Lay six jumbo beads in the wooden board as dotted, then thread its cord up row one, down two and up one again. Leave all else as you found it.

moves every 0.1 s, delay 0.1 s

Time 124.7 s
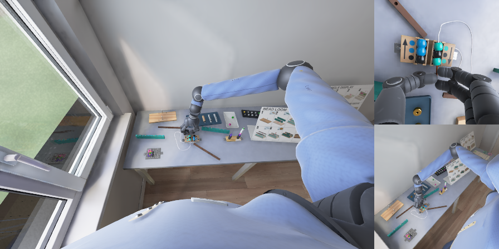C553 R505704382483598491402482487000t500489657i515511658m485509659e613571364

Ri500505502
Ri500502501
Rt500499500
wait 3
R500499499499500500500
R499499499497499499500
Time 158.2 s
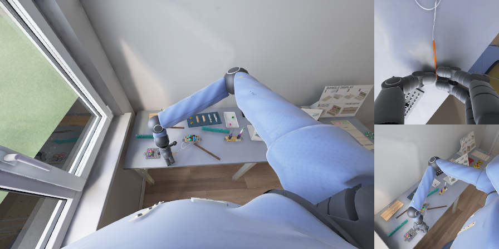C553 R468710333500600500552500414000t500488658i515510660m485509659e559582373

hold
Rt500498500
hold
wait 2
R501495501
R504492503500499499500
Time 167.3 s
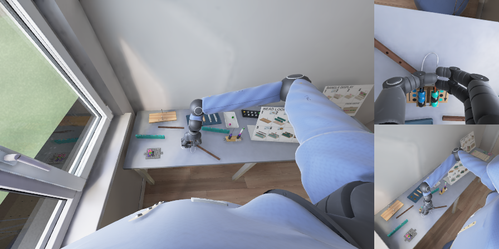C553 R508703355491600501401491493000t500490658i515508660m485508660e618583359

R498498508
hold
hold
R500499499
hold
hold
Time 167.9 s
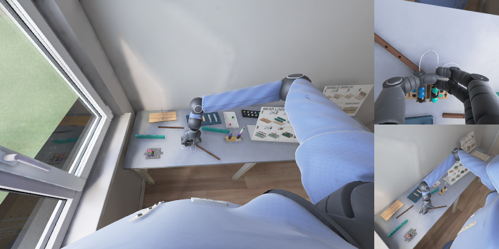C553 R507702358491600501401491493000t500490658i515508660m485508660e618583360

hold
Rt500504497i500497498m500497498
Rt500499499i500502499m500502499
Rt500493500i500508500m500508500
Rt500491501i500510500m500510500
Ri500508501m500508501
hold
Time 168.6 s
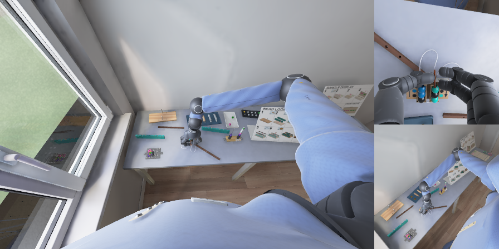C553 R507702358491600501401491493010t500483658i515515659m485515660e618583360

Rt500499500
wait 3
R499499493501501498500e494498503
R500499486502501496500e487498506
R500500478503502493500e478499510
R501502475503502492500e471492514
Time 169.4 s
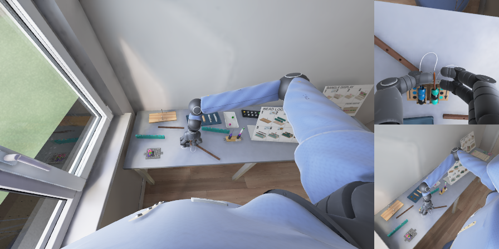C553 R507702355493600502400493494014t500481659i515517660m485517660e615582361

R500506481504501494500e472490513
R500511489505501497500e481497507
R500514493504500498500
R500511497503500499500
R500506498
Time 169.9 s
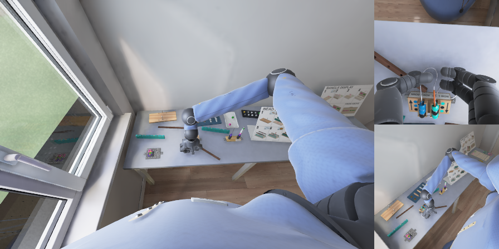C553 R509707347502600510400502496014t500481659i515517660m485517660e603581366

hold
R499499499
hold
Rt500505500i500496500m500496500
R499499499t500506500i500495500m500495500
Ri500495500m500495500
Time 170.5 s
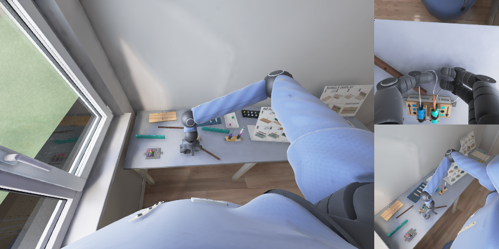C553 R508709347502599511400503496013t500482659i515517660m485517660e602582366

R498499499t500504500i500495500m500495500
Rt500503500i500495500m500495500
Rt500503500i500495500m500495500
Rt500504500i500495500m500495500
Rt500504500i500495500m500495500
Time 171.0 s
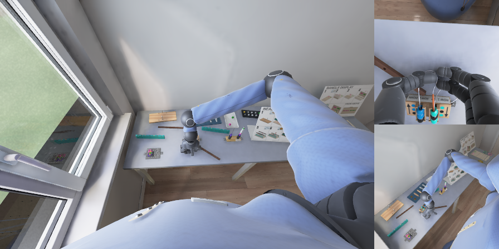C553 R508709347502599511400503496000t500489659i515509660m485509660e602582366

Rt500504500i500495500m500495500
Rt500504500
Rt500501499i500498499m500498499
Rt500504497i500497498m500497498
Rt500505496i500495497m500495497
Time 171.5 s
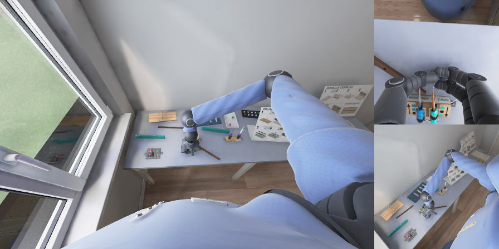C553 R508709347502599511400503496000t500492660i515505661m485505661e602582366

hold
Rt500505497
R499499500
R499497502499500499500
R498495504498500499500
